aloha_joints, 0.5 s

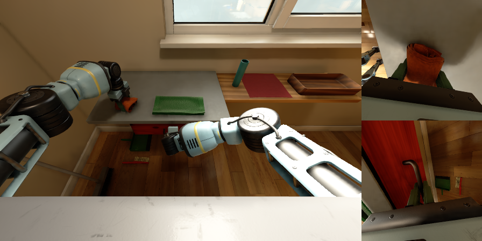R joints 96 -2 -120 76 28 -65 21, 556 36 46, 69 -1 -73, -73 0 -69, 10. L joints 104 20 -93 31 91 -79 -90, 675 306 158, 0 -1 -100, 98 -20 0, 60. Torso joints 429. Base. Head 0 52. Camera 177 0 654, 62 0 -79, 0 -100 0
[1.818, 0.348, -1.631, 0.544, 1.594, -1.372, -1.576, 0.55, 1.675, -0.030, -2.102, 1.325, 0.491, -1.137, 0.366, 0.09, 0.429, 0.000, 0.000, 0.000, 0.001, 0.907]

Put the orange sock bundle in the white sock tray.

[1.817, 0.345, -1.631, 0.539, 1.594, -1.371, -1.579, 0.31, 1.675, -0.029, -2.099, 1.326, 0.490, -1.138, 0.371, 0.00, 0.429, 0.000, 0.000, 0.000, 0.002, 0.908]
